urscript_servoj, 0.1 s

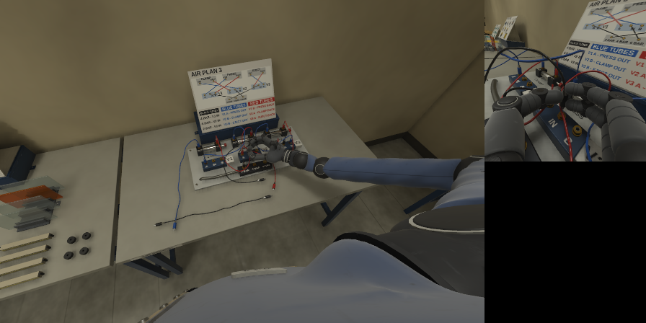R joints 28 63 -72 105 17 10 140, 741 -248 83, 71 69 -16, 71 -70 8, 2, tips 0 -15 159, 15 8 160, -15 11 161. Torso joints 884. Base. Head -16 53. Camera 126 -30 829, 57 -17 -80, -28 -96 0
servoj([0.4805, 1.1059, -1.2514, 1.8251, 0.3050, 0.1772, 2.4373])
rq_move(251)
set_thumb([0.000, -0.015, 0.159])
set_index([0.015, 0.008, 0.160])
set_middle([-0.015, 0.011, 0.161])
set_torso([0.884])
set_base([0.000, 0.000, 0.0000])
set_head([-0.2871, 0.9290])

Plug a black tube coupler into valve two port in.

servoj([0.4825, 1.1022, -1.2496, 1.8137, 0.3020, 0.1844, 2.4403])
rq_move(255)
set_thumb([0.000, -0.004, 0.152])
set_index([0.015, 0.001, 0.155])
set_middle([-0.015, 0.000, 0.155])
set_head([-0.2856, 0.9293])
